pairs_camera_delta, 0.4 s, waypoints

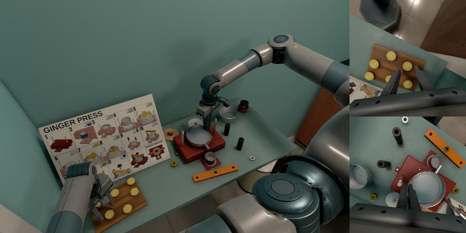R 165 55 1030, 4 73 68, -69 51 -51, 5. L -269 364 782, 4 73 68, -51 60 -61, 49. Base. Camera 841, -4 -73 -68

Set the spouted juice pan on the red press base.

R: position x=-1 y=+13 z=+12 rotation rx=-0.2 ry=-0.6 rz=-0.2 grip=-5 | L: position x=+1 y=+0 z=+1 rotation rx=-0.1 ry=+0.8 rz=+0.4 | base forward=+0 left=+0 turn_left=+0.0
